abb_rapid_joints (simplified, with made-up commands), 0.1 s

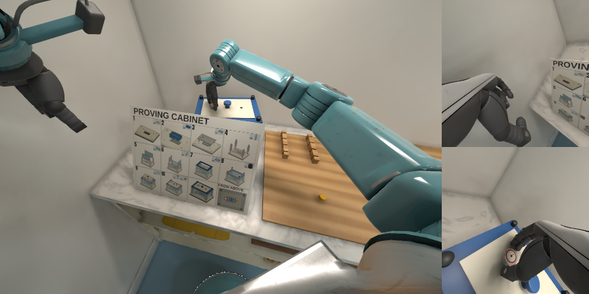R joints 92 28 -69 67 53 -76 42, 693 -210 188, -1 0 -100, 100 -9 -1, 46, tips 15 16 125, 24 78 126, 6 78 126. L joints 143 28 -102 111 95 -100 110, 458 140 344, 0 0 -100, -82 -58 0, 30, tips 16 -16 107, 16 -78 107, 6 -44 74. Torso joints 270. Base. Head -22 46. Camera 158 -30 506, 65 -26 -72, -37 -93 0
T_ROB_R: MoveAbsJ [92.2,27.6,-69.1,67.1,53.1,-76.2,41.9], v10, fine, tool0;
T_ROB_R: g_MoveTo 46.3;
T_ROB_R: Set_thumb [15.1,16.4,124.7];
T_ROB_R: Set_index [24.0,77.8,125.9];
T_ROB_R: Set_middle [6.1,77.5,125.8];
T_ROB_L: MoveAbsJ [143.4,28.5,-102.4,111.0,95.2,-100.1,110.2], v10, fine, tool0;
T_ROB_L: g_MoveTo 30.0;
T_ROB_L: Set_thumb [16.0,-15.7,107.0];
T_ROB_L: Set_index [16.0,-77.8,107.4];
T_ROB_L: Set_middle [6.1,-43.7,74.2];
Set_torso [269.7];
Set_base [0.0,0.0,0.0];
Set_head [-21.8,45.7];

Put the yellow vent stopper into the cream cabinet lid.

T_ROB_R: MoveAbsJ [92.6,27.5,-68.9,67.0,53.2,-76.6,41.7], v20, fine, tool0;
T_ROB_R: g_MoveTo 45.9;
T_ROB_R: Set_thumb [15.2,15.6,124.7];
T_ROB_R: Set_index [24.0,76.8,125.9];
T_ROB_R: Set_middle [6.1,77.6,125.8];
T_ROB_L: Set_thumb [16.1,-15.6,107.0];
T_ROB_L: Set_index [15.7,-77.7,107.3];
T_ROB_L: Set_middle [6.1,-43.5,73.5];
Set_base [-0.2,-0.2,0.0];
